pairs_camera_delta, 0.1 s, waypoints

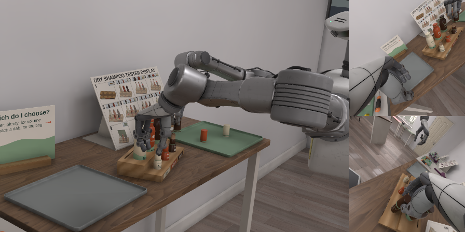R 12 17 1745, -6 96 29, -35 25 -90, 20, tips 16 33 134, 26 69 135, 7 69 135, -11 47 60. L -59 87 1262, -7 96 28, 77 23 -60, 31, tips 15 -27 134, 26 -74 135, 7 -74 135, -11 -44 71. Base. Camera 1497, 7 -96 -28

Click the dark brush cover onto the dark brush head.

R: position x=-13 y=-3 z=-9 rotation rx=+0.5 ry=-3.0 rz=-0.2 grip=-14 thumb thumb_x=+1 thumb_y=+16 thumb_z=-5 index index_x=-1 index_y=-9 index_z=-3 middle middle_x=+0 middle_y=-7 middle_z=-4 ring ring_x=+0 ring_y=+0 ring_z=+0 | L: position x=+1 y=+0 z=+0 grip=+1 thumb thumb_x=+0 thumb_y=+1 thumb_z=+0 middle middle_x=+0 middle_y=-1 middle_z=+0 ring ring_x=+0 ring_y=+0 ring_z=-1 | base forward=+0 left=-1 turn_left=+0.0
